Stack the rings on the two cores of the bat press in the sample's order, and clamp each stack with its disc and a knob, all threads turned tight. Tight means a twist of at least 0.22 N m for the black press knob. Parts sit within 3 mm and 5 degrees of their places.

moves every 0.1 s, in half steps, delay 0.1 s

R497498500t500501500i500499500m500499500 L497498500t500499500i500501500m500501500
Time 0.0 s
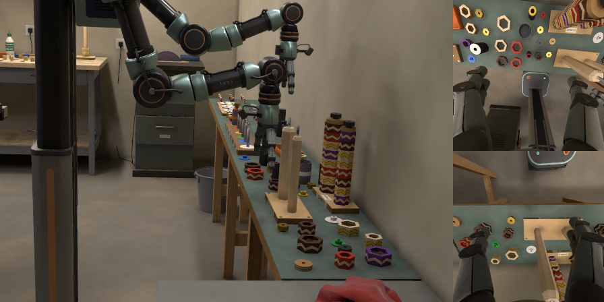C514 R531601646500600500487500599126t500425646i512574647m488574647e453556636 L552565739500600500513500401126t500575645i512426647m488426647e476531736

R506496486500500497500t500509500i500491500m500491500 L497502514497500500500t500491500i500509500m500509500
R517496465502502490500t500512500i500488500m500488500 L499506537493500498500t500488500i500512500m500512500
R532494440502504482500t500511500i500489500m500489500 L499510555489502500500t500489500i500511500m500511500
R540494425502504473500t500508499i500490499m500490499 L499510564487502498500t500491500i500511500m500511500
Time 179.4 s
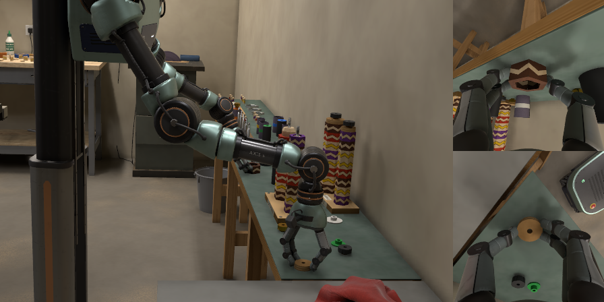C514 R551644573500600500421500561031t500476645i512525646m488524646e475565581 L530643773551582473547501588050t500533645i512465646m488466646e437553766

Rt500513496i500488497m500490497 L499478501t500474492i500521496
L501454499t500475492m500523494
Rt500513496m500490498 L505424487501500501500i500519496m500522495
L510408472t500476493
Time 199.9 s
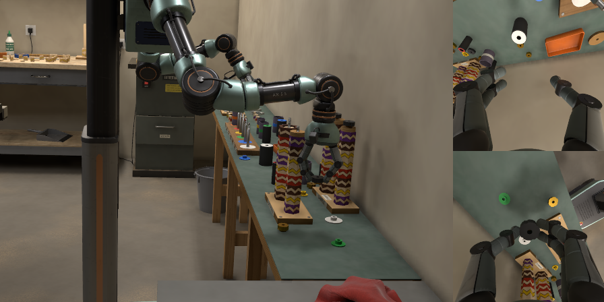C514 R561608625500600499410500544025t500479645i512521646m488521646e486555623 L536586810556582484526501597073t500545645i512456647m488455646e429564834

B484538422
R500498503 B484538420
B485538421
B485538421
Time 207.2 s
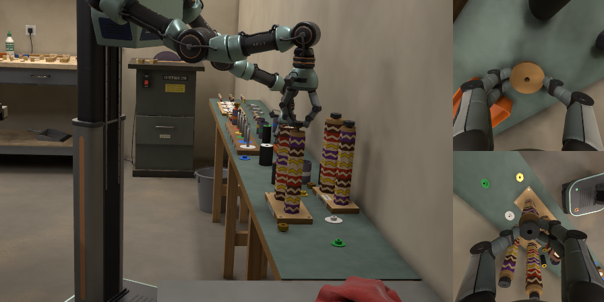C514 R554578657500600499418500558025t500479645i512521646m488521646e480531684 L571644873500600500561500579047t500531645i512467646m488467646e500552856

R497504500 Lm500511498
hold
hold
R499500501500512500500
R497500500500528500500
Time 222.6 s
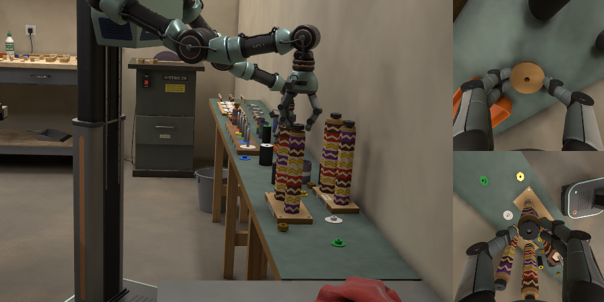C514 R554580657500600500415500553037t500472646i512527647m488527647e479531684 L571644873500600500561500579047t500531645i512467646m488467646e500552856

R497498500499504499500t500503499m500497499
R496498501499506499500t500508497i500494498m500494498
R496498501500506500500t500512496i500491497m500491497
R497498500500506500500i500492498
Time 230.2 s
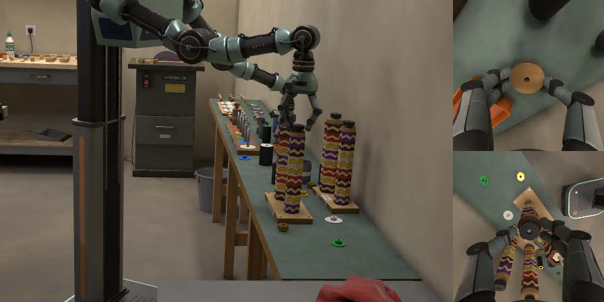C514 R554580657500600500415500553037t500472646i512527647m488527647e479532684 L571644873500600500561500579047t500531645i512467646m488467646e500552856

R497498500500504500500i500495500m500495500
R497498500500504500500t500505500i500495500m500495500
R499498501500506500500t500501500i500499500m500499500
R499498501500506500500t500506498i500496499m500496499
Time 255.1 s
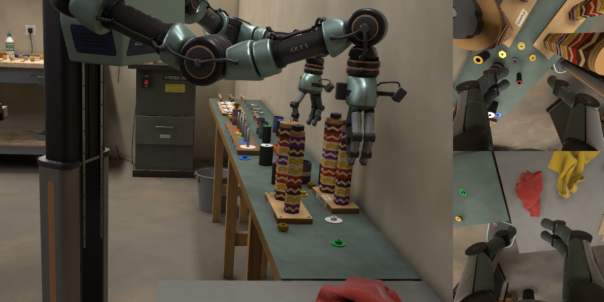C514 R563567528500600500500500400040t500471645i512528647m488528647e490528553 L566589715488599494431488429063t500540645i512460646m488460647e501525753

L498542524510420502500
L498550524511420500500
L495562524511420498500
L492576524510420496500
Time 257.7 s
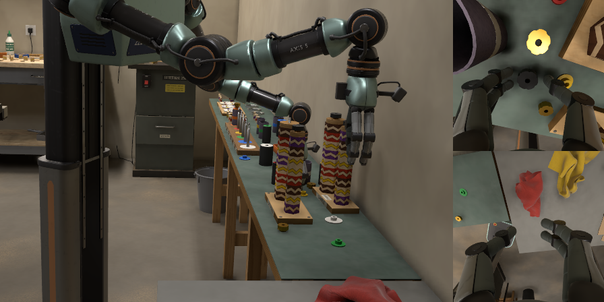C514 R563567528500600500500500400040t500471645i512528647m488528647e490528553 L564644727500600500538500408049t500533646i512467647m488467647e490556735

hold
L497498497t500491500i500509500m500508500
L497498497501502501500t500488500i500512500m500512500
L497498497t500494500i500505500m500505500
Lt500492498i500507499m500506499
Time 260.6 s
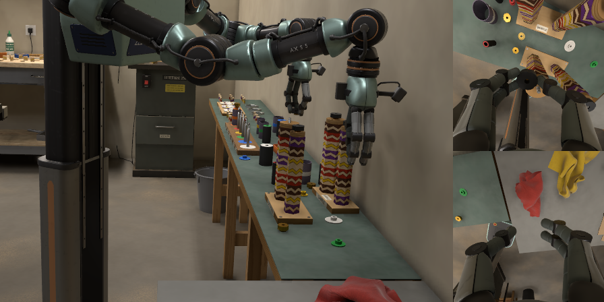C514 R563567528500600500500500400040t500471645i512528647m488528647e490528553 L556575694500600501537501407025t500521645i512478647m488479646e502529751

L469492458t500492497
L482510478m500506498
L490512490
hold
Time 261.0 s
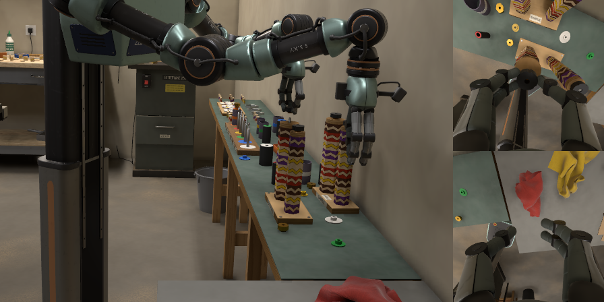C514 R563567527500600500500500400040t500471645i512528647m488528647e490528553 L551574686500600500535500406025t500521645i512478647m488479646e502540744

hold
Lt500490497i500508498m500507498
L497500500i500508497
L497504500
L496510501500502497500
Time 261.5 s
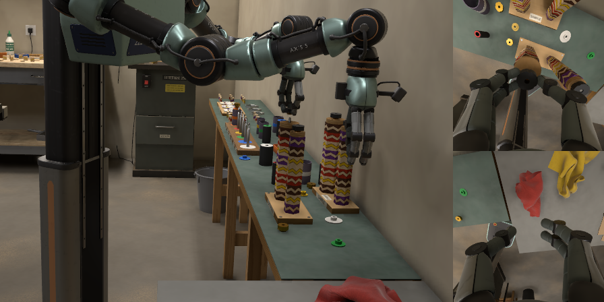C514 R563567528500600500500500400040t500471645i512528647m488528647e490528553 L551575686500600500535500406025t500521645i512478647m488479646e501542743

L496510501
L496508501
L497506500
L497508500
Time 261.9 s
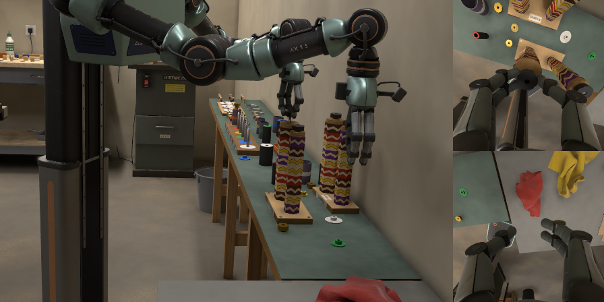C514 R563567528500600500500500400040t500471645i512528647m488528647e490528553 L551577686501600500535500406025t500521645i512478646m488479646e500542744

L496512498
L497514500
hold
hold
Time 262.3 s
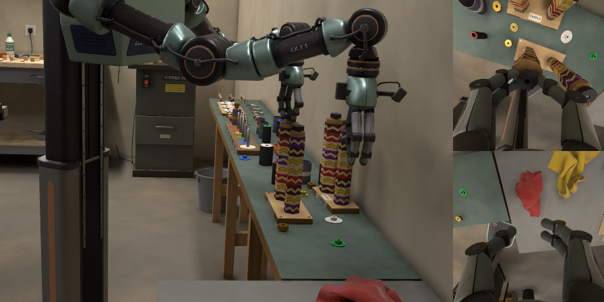C514 R563567528500600500500500400040t500471645i512528647m488528647e490528553 L551580686501600500535500406025t500521645i512478646m488479646e499544743

L497500500
Lt500489496i500508498m500508498
L497500500500502500500
L497500500500512500500
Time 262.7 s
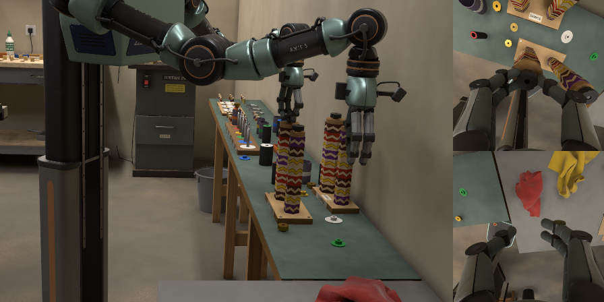C514 R563567528500600500500500400040t500471645i512528647m488528647e490528553 L551580686501600500535500406025t500521645i512479646m488479646e499545742

L497500500500528500500
L496500501500560500500
L496500501500592500500
L496500501500610500500
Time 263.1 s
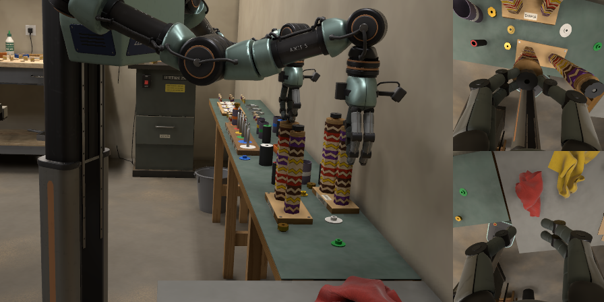C514 R563567527500600500500500400040t500471645i512528647m488528647e490528553 L551580686501600500514500401025t500521645i512478646m488479646e499545742

L496500501500614500500
L496500501500614500500
L496500501500616500500
L497500503500614500500
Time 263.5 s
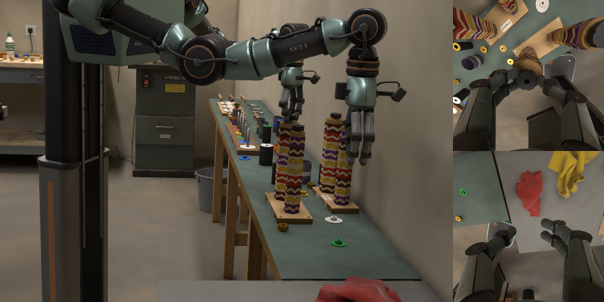C514 R563567528500600500500500400040t500471645i512528647m488528647e490528553 L551580686501600500440500420025t500521645i512478646m488479646e499544743

L497500503500616500500
L497500503501616499500
L499500501501614499500
L499500501500616500500
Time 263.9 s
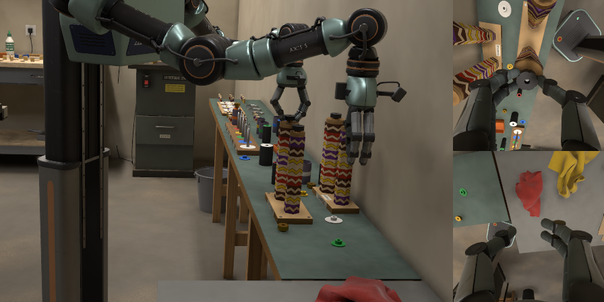C514 R563567528500600500500500400040t500471645i512528647m488528647e490528553 L550580687501600500401501488025t500521645i512478646m488479646e499543744

L499500501500616500500
L499500501500614500500
L500500500500614500500
L500500500500616500500
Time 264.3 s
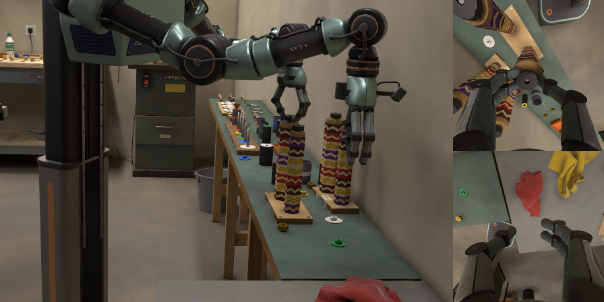C514 R563567528500600500500500400040t500471645i512528647m488528647e490528553 L551580687501600500423501564025t500521645i512479646m488479646e499542745

L500500500501616499500
L499500499501616499500
L499500499501614499500
L499500499500616500500
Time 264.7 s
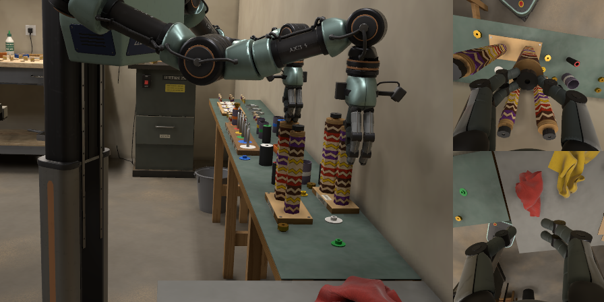C514 R563567528500600500500500400040t500471645i512528647m488528647e490528553 L551580687501600500493500600025t500521645i512479646m488479646e499542744

L499500499501614501500
L497500497503614500500
L497500497501616499500
L497500497500616500500
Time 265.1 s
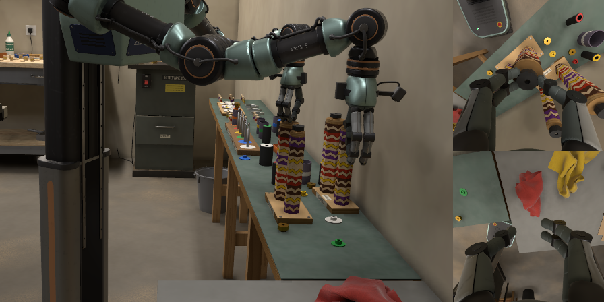C514 R563567528500600500500500400040t500471645i512528647m488528647e490528553 L551580687500600500559500580025t500521645i512479646m488479646e499544743

L497500497500614500500
L496500498501614499500
L496500498501614499500
L496500498500616500500
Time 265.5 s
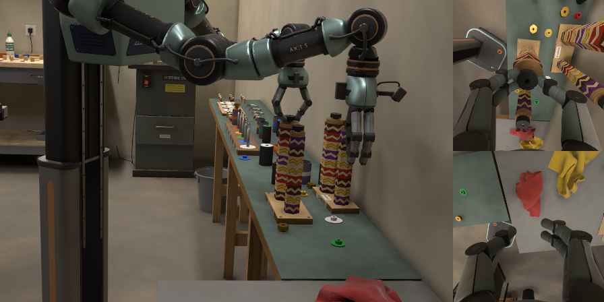C514 R563567528500600500500500400040t500471645i512528647m488528647e490528553 L551580687501600500600500503025t500521645i512479646m488479646e499544743

L496500498500608500500
L496500498500568500500
L496500498500530500500
hold
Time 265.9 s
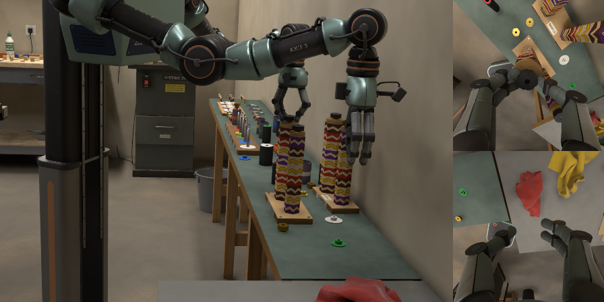C514 R563567528500600500500500400040t500471645i512528647m488528647e490528553 L551580686500600500579500438025t500521645i512479646m488479646e499545742

hold
L496500498499496499500t500491497i500506498m500506498
L497500500499492499500t500497499i500502499m500502499
L497500500500488500500t500501500i500499500m500499500
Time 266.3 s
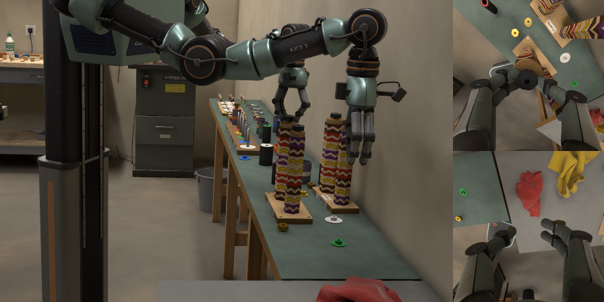C514 R563567528500600500500500400040t500471645i512528647m488528647e490528553 L551580686500600500577500437025t500521645i512479646m488479646e499544742

L496500498500478500500t500502500i500498500m500498500
L497500500500444500500t500503500i500497500m500497500
L496498501500408500500t500504500i500497500m500497500
L496498501500388500500t500503500i500497500
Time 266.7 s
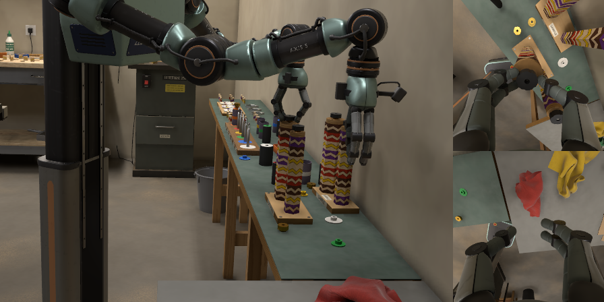C514 R563567528500600500500500400040t500471645i512528647m488528647e490528553 L551580686500600500589499454030t500523645i512476646m488477646e499545742

L496496501500384500500i500498500m500498500
L496496501500384500500t500502500
L497496503500386500500m500498500
L496498501500386500500
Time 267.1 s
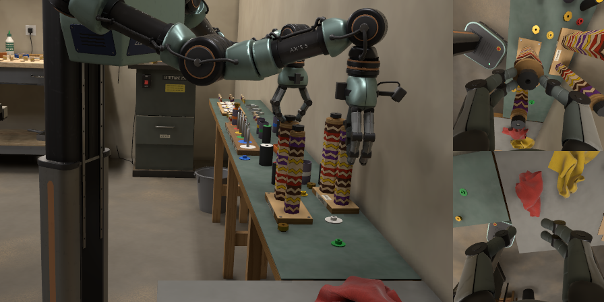C514 R563567528500600500500500400040t500471645i512528647m488528647e490528553 L551580687500600500595500532035t500526645i512474646m488474646e499544743

L496498501500384500500
L496498501499384499500
L496496501499386499500
L494496500500386500500
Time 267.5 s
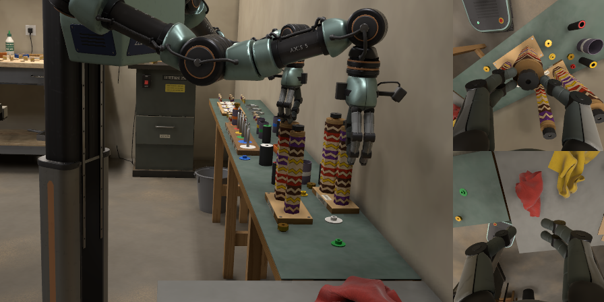C514 R563567528500600500500500400040t500471645i512528647m488528647e490528553 L551580687501600500541500591037t500528645i512473646m488473646e499543743

L494496500500386500500
L494498500500384500500t500501501
L494498500499384499500
L496498498499386499500
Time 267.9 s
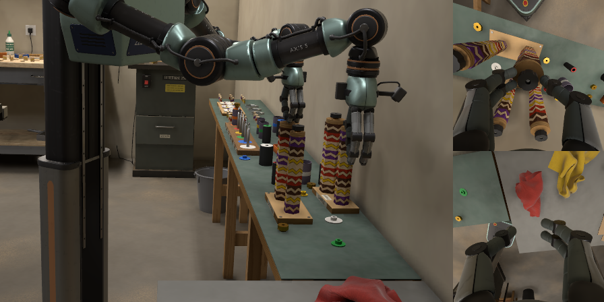C514 R563567528500600500500500400040t500471645i512528647m488528647e490528553 L551580687501600500461500592037t500528645i512473646m488473646e499543744

L497496500499384501500
L497496500499384501500
L497496500500386500500
L496498498499386499500
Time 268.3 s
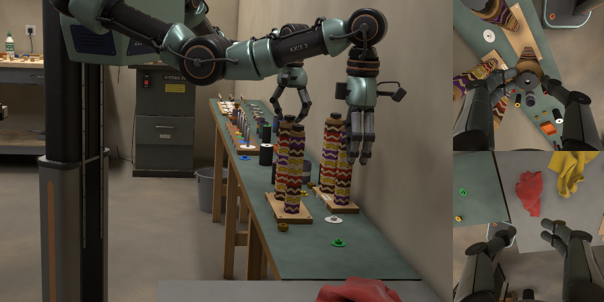C514 R563567528500600500500500400040t500471645i512528647m488528647e490528553 L551580687500600500406500534038t500529646i512473646m488473646e499543744

L496498498499386499500
L496496498500386500500
L497496500500384500500
L497498500500384500500
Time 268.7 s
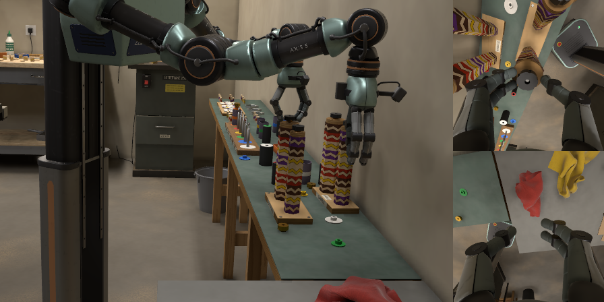C514 R563567528500600500500500400040t500471645i512528647m488528647e490528553 L551580687501600500411500455038t500529646i512473646m488473646e499543744

L497498500500382500500
L499496499500384500500
L499496499500382500500
L497498500499384499500
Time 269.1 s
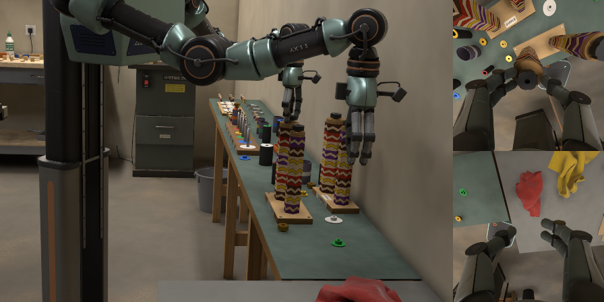C514 R563567528500600500500500400040t500471645i512528647m488528647e490528553 L551580686500600500472500404038t500529646i512473646m488473646e499544743

L497498500499392499500
L496498501500430500500
hold
L497498500500496500500
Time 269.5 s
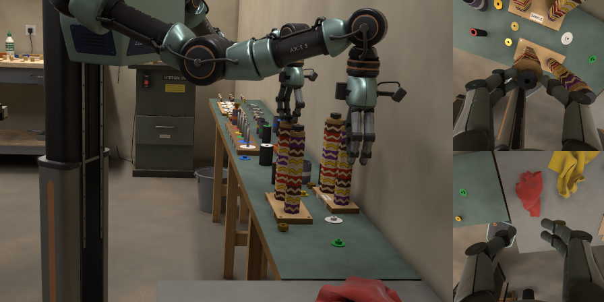C514 R563567528500600500500500400040t500471645i512528647m488528647e490528553 L551580686501600500541500409038t500529646i512473646m488473646e499544743

hold
Lt500495500i500503501m500503501
L497496500500502500500t500494500i500504501m500504501
Li500504500
L496498501500504500500t500496500i500505500m500505500
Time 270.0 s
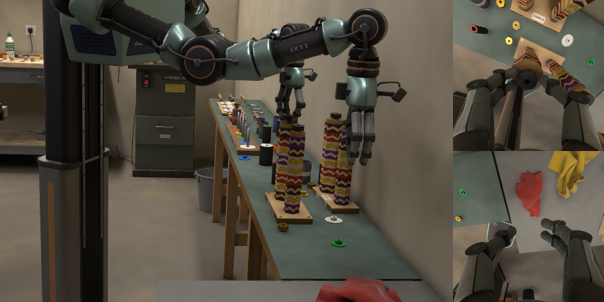C514 R563567528500600500500500400040t500471645i512528647m488528647e490528553 L551580686500600500543500410035t500527646i512474647m488474647e499544742

L496498501500506500500t500494499i500505499m500504499
L497498500500506500500t500489497i500508498m500508498
L497498500500506500500t500487495i500509497m500509497
L497498500500510500500t500490497i500508498m500507498
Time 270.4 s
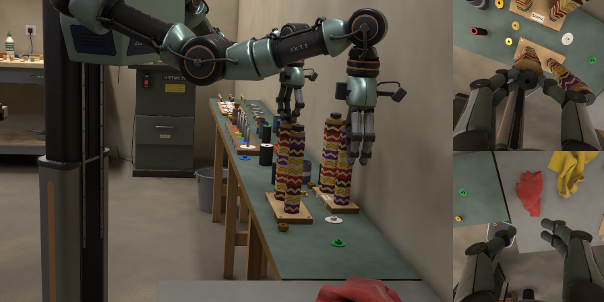C514 R563567528500600500500500400040t500471645i512528647m488528647e490528553 L551580686500600500540500408026t500522646i512478647m488478647e499544743

L496496501500520500500t500492497i500507498
L494496500499554499500t500493498i500506499m500505499
L494498500500590497500t500494498
L496496501501612499500
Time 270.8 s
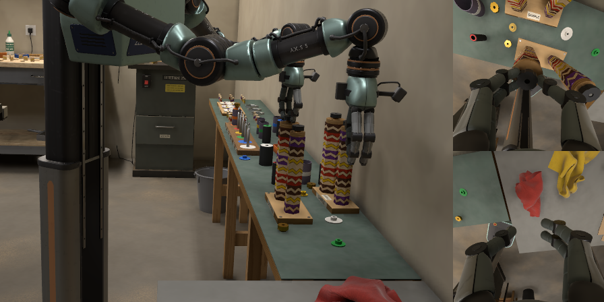C514 R563567527500600500500500400040t500471645i512528647m488528647e490528553 L551580686500600499522499403025t500521646i512478647m488479647e499544743

L496496501501616499500i500505499m500504499
L496498501500616500500t500494498
L496498501500616500500t500495499i500504499m500503499
L497498503500616500500
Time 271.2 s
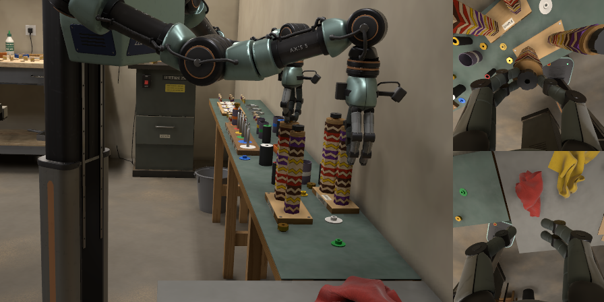C514 R563567528500600500500500400040t500471645i512528647m488528647e490528553 L551580687501600500445500416026t500522646i512479647m488479647e499543744

L499498501501616499500
L499498501501616499500
L497498500500616500500t500495499i500503499m500502500
L499498501500614500500
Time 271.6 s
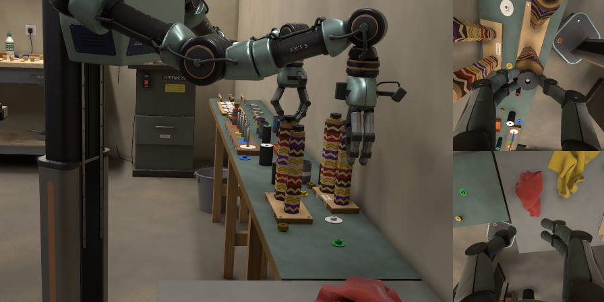C514 R563567528500600500500500400040t500471645i512528647m488528647e490528553 L551580687501600500404500474026t500522646i512479647m488479647e499543744

L499498501500614500500t500496499m500501500
L499498501501614499500i500502499
L499498499501616499500t500496499
L499498499500616500500t500497499
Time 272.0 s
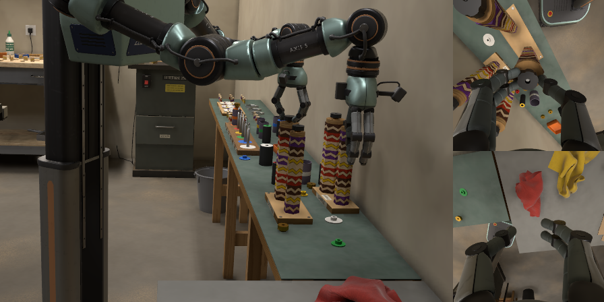C514 R563567528500600500500500400040t500471645i512528647m488528647e490528553 L551580687500600500420500560027t500522646i512479647m488479647e499543744

L500498500500616500500
L500498500500614500500t500496499
L499498499500614500500t500495499
L499498499500614500500t500495498m500502499
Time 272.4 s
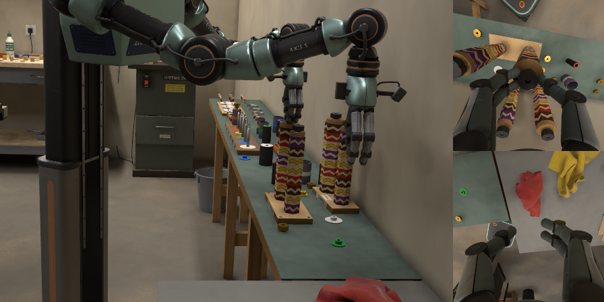C514 R563567528500600500500500400040t500471645i512528647m488528647e490528553 L551580687500600500491500600027t500523646i512479647m488479647e499543743

L499498499501616499500i500503499
L497498497500616497500
L497498497500618500500t500494498i500505499m500503499
L497498497500614500500t500491498i500506499m500505499
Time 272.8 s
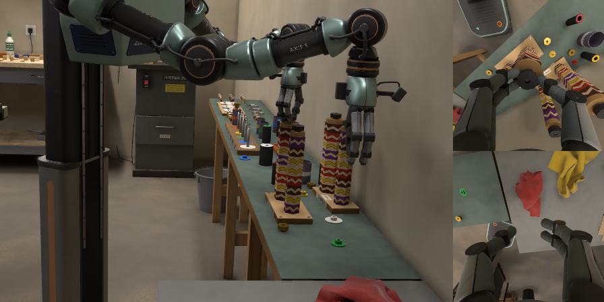C514 R563567528500600500500500400040t500471645i512528647m488528647e490528553 L551580687500600500558500581027t500522646i512478647m488478647e499544743

L497498497500616500500t500490497i500507498m500506498
L494498497500616500500
L494498497500618500500t500492497
L494498497501618499500t500493498m500505499
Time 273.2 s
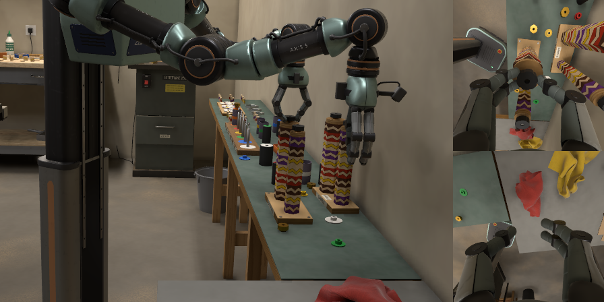C514 R563567528500600500500500400040t500471645i512528647m488528647e490528553 L551580687500600500600500503025t500521646i512479646m488479646e499544743

L494496497501606499500i500506499m500504499
L496496498500570500500
L496498498500528500500
hold
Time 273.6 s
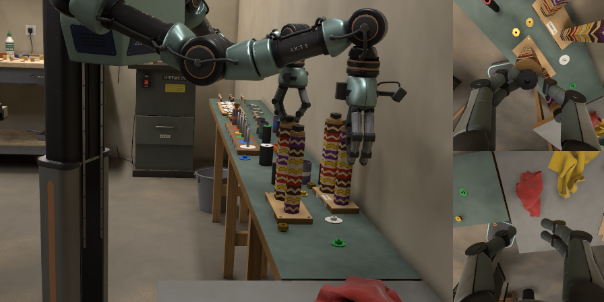C514 R563567528500600500500500400040t500471645i512528647m488528647e490528553 L551580686500600500578500437026t500521646i512478647m488479646e499545742

Lt500494498i500505498m500504499
Lt500496499i500504499m500503500
L497498500499496499500t500498500i500501500m500501500
L496498501499494499500t500501500i500499500m500499500
L494498500500488500500t500502500i500498500m500498500
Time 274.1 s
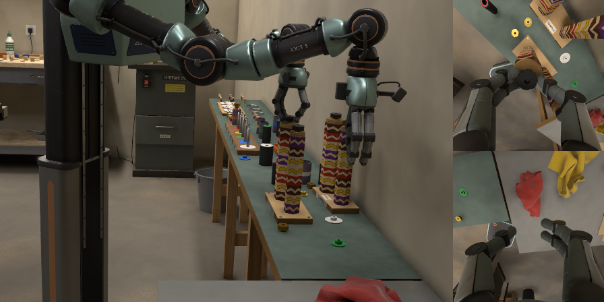C514 R563567528500600500500500400040t500471645i512528647m488528647e490528553 L551580686500600500577500436026t500522646i512478647m488478647e499545742

L496498498500478500500t500503500i500497500m500497500
L497498500500442500500t500504500i500495500m500495500
L497496503500408500500t500505500m500497500
L497496503500390500500i500498500m500498500
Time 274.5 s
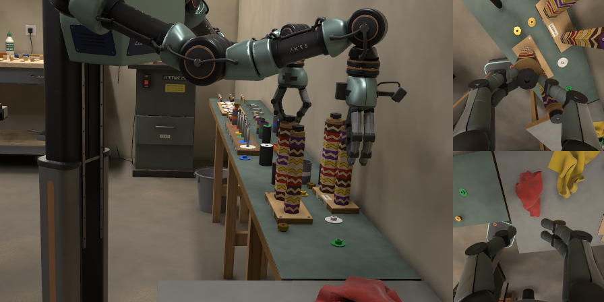C514 R563567527500600500500500400040t500471645i512528647m488528647e490528553 L551580686501600500585499447031t500524646i512476647m488476647e499544743

L497498503500388500500
L496498501500386500500
L496498501500384500500
L496496501500382500500
